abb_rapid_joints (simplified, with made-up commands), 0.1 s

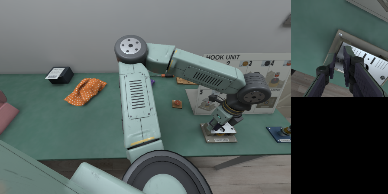R joints -39 109 86 129 73 81 -136, 552 -168 846, 0 0 -100, 74 -68 0, 14. Torso joints 598. Base. Head 22 50. Camera 227 29 1324, 60 24 -77, 37 -93 0
MoveAbsJ [-39.4,108.7,85.9,128.9,72.9,81.5,-136.3], v10, fine, tool0;
g_MoveTo 14.0;
Set_torso [598.4];
Set_base [0.0,0.0,0.0];
Set_head [22.0,50.0];

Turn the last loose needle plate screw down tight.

MoveAbsJ [-39.8,109.4,86.2,129.5,72.6,80.6,-158.6], v30, fine, tool0;
Set_base [0.0,0.1,0.0];
Set_head [21.9,50.0];
